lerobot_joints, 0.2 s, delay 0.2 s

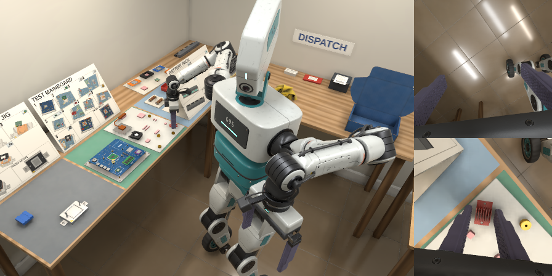R joints 82 136 -115 120 -101 61 8, 89 -554 19, 0 0 -100, 39 92 0, 38. L joints 1 134 7 90 135 -96 6, 362 447 415, 0 0 -100, 0 -100 0, 128. Torso joints 384. Base. Camera 767 748 1146, -44 -63 -64, -84 54 5
{"right_j1.pos": 82.4, "right_j2.pos": 135.6, "right_j3.pos": -115.3, "right_j4.pos": 119.5, "right_j5.pos": -100.9, "right_j6.pos": 60.7, "right_j7.pos": 8.4, "right_grip.pos": 30, "left_j1.pos": 1.3, "left_j2.pos": 134.4, "left_j3.pos": 7.3, "left_j4.pos": 90.5, "left_j5.pos": 134.8, "left_j6.pos": -96.1, "left_j7.pos": 5.5, "left_grip.pos": 100, "t1.pos": 384.3, "forward.pos": 0.0, "left.pos": 0.0, "turn_left.pos": 0.0}

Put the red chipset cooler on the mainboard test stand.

{"right_j1.pos": 82.3, "right_j2.pos": 135.7, "right_j3.pos": -115.3, "right_j4.pos": 119.6, "right_j5.pos": -100.9, "right_j6.pos": 60.7, "right_j7.pos": 8.3, "right_grip.pos": 20, "left_j1.pos": 1.3, "left_j2.pos": 134.4, "left_j3.pos": 7.3, "left_j4.pos": 90.5, "left_j5.pos": 134.8, "left_j6.pos": -96.1, "left_j7.pos": 5.5, "left_grip.pos": 100, "t1.pos": 384.3, "forward.pos": 0.2, "left.pos": 0.0, "turn_left.pos": 0.0}
